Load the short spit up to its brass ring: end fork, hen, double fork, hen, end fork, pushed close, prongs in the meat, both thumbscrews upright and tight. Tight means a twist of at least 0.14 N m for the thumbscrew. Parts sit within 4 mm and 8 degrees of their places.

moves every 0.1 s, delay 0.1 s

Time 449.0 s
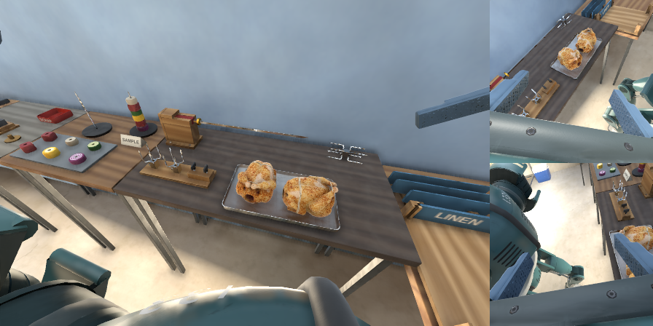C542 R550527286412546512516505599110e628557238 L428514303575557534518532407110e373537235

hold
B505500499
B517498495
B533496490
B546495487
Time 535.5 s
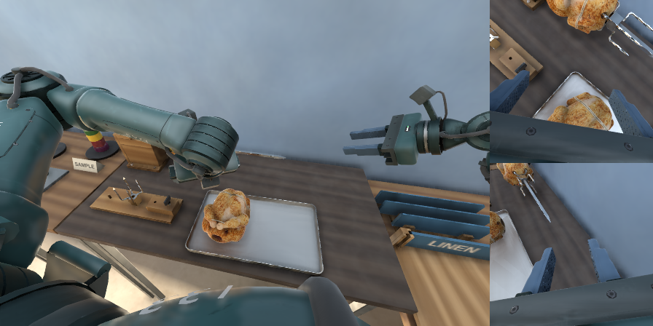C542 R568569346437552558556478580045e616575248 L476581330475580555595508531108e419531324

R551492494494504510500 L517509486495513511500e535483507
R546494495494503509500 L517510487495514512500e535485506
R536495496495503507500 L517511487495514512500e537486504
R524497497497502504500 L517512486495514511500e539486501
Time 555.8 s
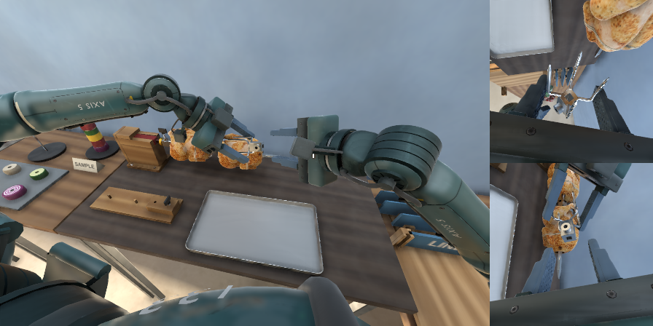C542 R516561332446545571490412547045e602577264 L504569340575566508521464591059e393536307

hold
hold
L500500500
hold
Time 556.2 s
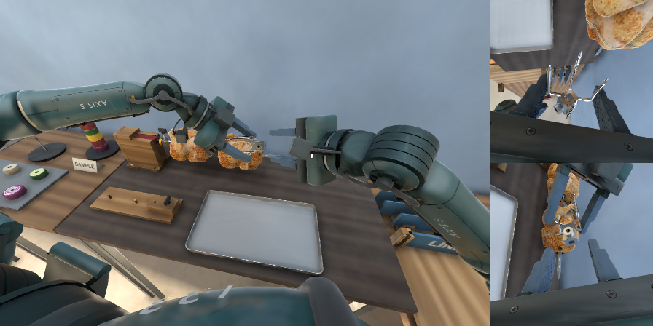C542 R516561332446545571490412547045e602577264 L504569340575566509519466592059e394536308

hold
R499501502
R497503504
R493506508
R490509512500499500489
R489510515
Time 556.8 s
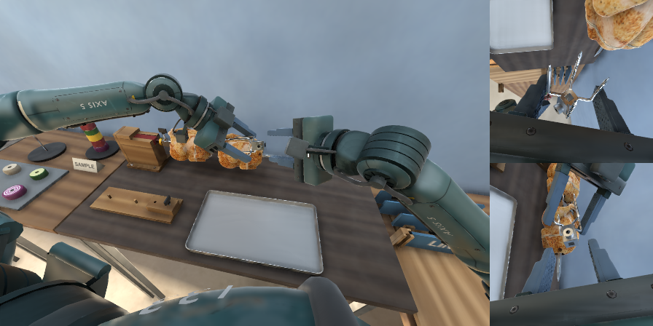C542 R514562334446545571490413547045e601577265 L504569340575566509520466592059e394536308

R489510516
R490508513
R492507509
R495504505
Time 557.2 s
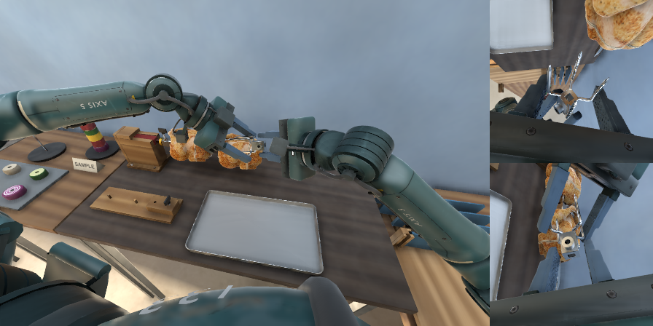C542 R510566340445545571489413547034e596579268 L504569340575566509520466592059e394536308

R498502503
hold
hold
R500499500500500500466
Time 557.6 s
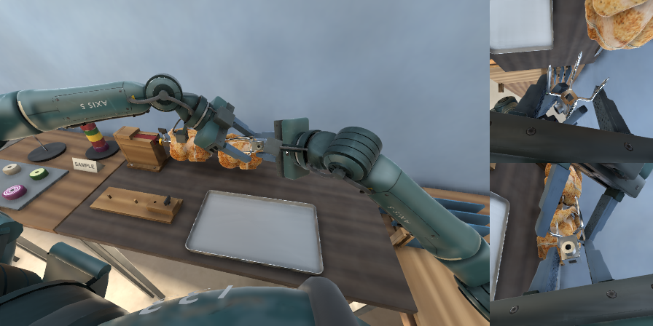C542 R508568342445545571489413547034e595579268 L504569340575566508520466592059e394536308

hold
R500500500
hold
hold
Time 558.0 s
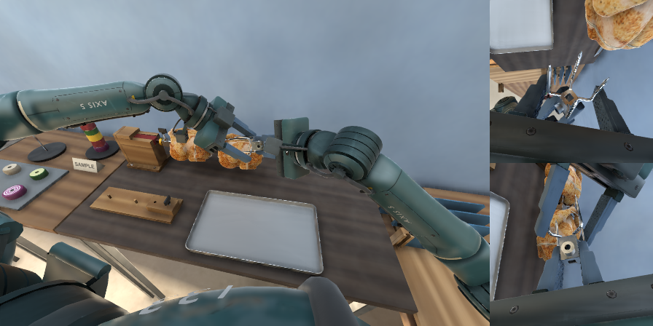C542 R508567342445545571489413547021e595579268 L504569340575566508520466592059e394536308

hold
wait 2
L500500500499500500510
L500500500499500500509
L500500500500500500500
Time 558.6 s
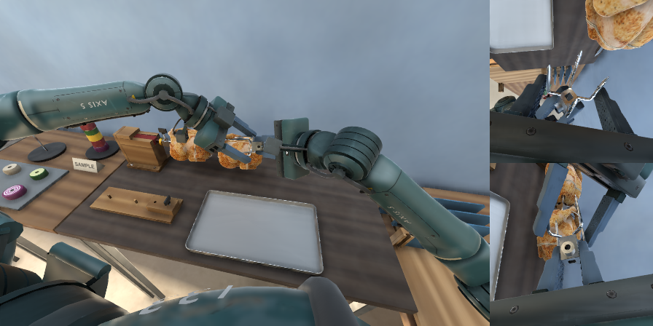C542 R508568342445545571489413547021e595579268 L504568340575566508519467592069e394536308

hold
L498498499500500500508
L494495499
L487490498501500500500
L479484497501501501500
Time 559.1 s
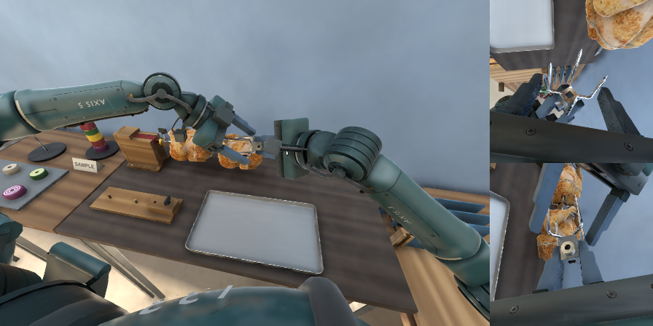C542 R508568342445545571489413547021e595579268 L503568340575566508519466592076e393536307

L475484496501503502460
L474489495502506503460
R502500502499500501500 L476498495503509505460
R505500505497500502500 L479507495505512507461
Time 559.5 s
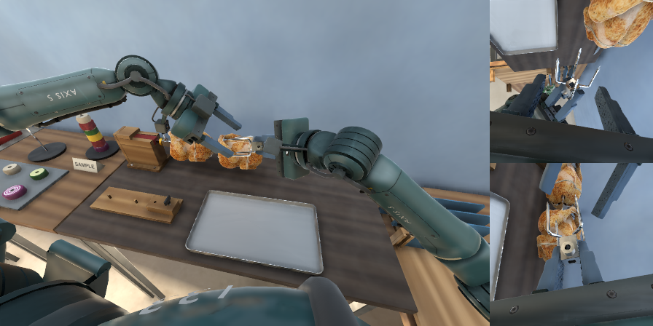C542 R508567342445545571489413547021e595579268 L494562338574568506524465590063e387535301

R510501510494500503500 L481513495505514508500
R516502515490501505500 L481516495505515509500
R520503517487501507500 L482517495506515509500
R523504518485501507500 L482517495506515509500
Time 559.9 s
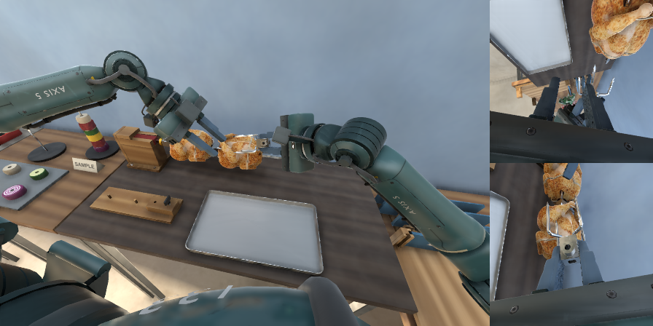C542 R512568345443548567494417555021e596577269 L485566336566575498545462581027e386536298

R523505517484501507500 L482516495506515509500
R523506515484501508500 L481516495506515509500
R523509513484501508500 L481516495506515510500
R523511511484502508500 L481516495506515510500
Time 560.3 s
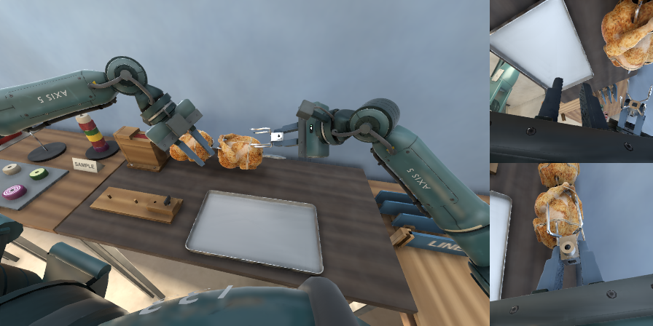C542 R522571353438556555503432573021e598574270 L477573334554584492567463565024e385537298

R523512508484502508500 L482516495506515509500
R522513505484501508500 L481516496506515509500
R522513503484501507500 L481516496506515509500
R521515500484501507500 L481515496505515509500
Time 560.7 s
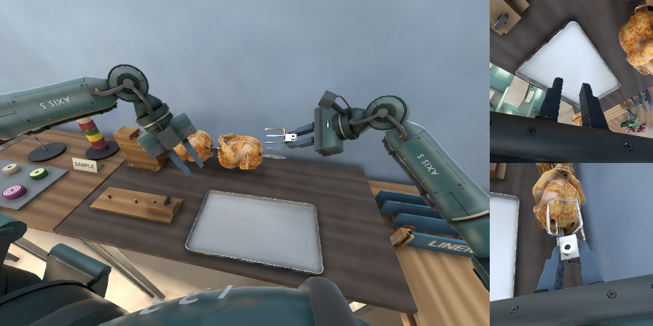C542 R532576356432560542512452587021e598572270 L469580332540591489584468544024e385537297

R521517498485501508500 L481515496505515509500
R522519495484501508500 L481515496506515509500
R520520493484501507500 L482515496506514509500
R518520492485501507500 L481516496506515509500
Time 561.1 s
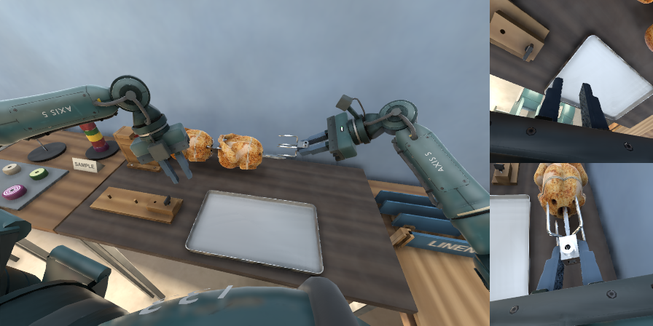C542 R541583355426560529517476595021e598573270 L461587331525596490595477522024e384538296

R511519494487501507500 L481515497506515509500
R502517498490501505500 L481515497506515509500
R491514503493501503500 L482514497506514508500
R482510508496500501500 L484512498505512507500
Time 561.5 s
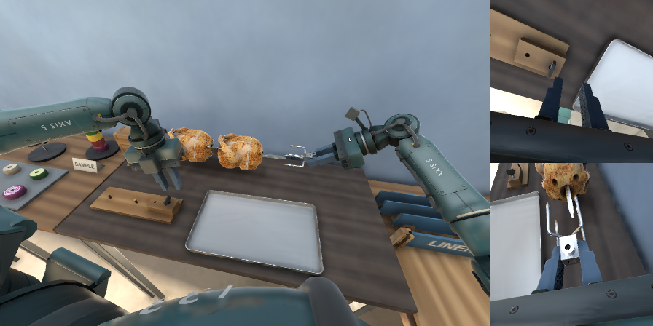C542 R546591353420557519520496598021e598574269 L453593329510599495599490498024e382539294

R481505509 L487509498503509506500
R486503506500500500500 L492507499502506504500
R493501503 L496504500502504502500
R497500502
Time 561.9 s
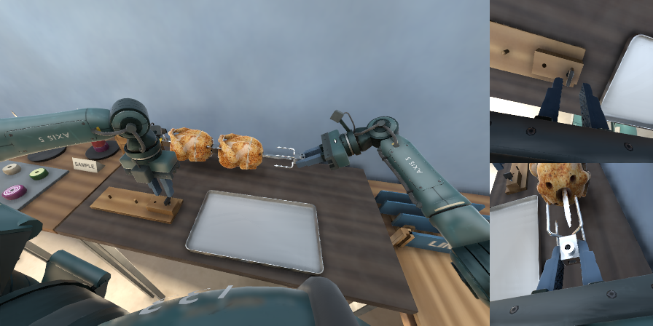C542 R539594356420557516520500598021e593574273 L447598328501600500599499484024e381540292

hold
R499500501 L500500500
hold
hold
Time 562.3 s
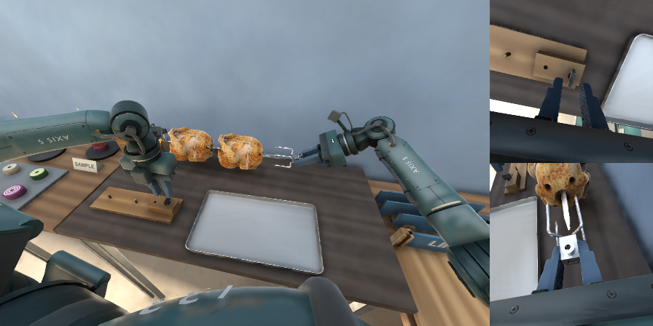C542 R538595356420557517520500598021e592574274 L447598329501600501598500482024e381540292

hold
R499500500
R497500501
R493501501
R490501502
R488501503
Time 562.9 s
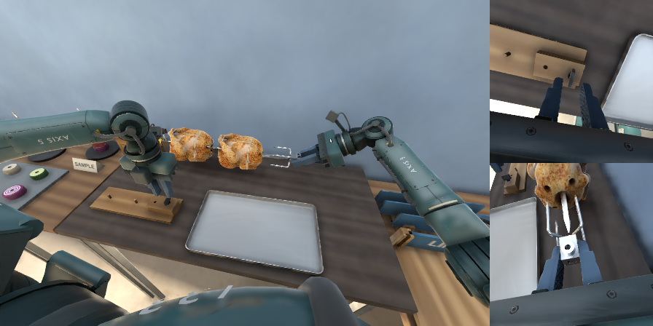C542 R537595357420557517520500598021e591574274 L447598329501600501598499482024e381540292

R487501503
R485500503
R483500503
R480500504
